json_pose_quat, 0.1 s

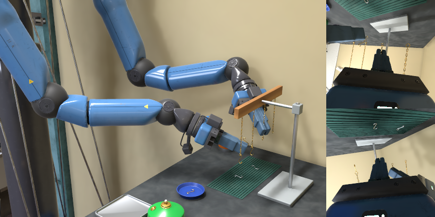R 629 143 96, 88 29 -38, -32 95 0, 1. L 669 193 141, 65 -53 -54, 63 77 0, 3. Camera 1055 -815 578, -55 77 -34, 82 58 -2
{"right": {"position": [0.629, 0.143, 0.096], "rotation": [0.551, -0.133, 0.819, 0.089], "gripper": 0.001}, "left": {"position": [0.669, 0.193, 0.141], "rotation": [0.450, 0.296, 0.827, -0.161], "gripper": 0.003}}

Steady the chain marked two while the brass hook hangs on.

{"right": {"position": [0.633, 0.149, 0.094], "gripper": 0.002}, "left": {"rotation": [0.449, 0.296, 0.827, -0.162], "gripper": 0.004}}
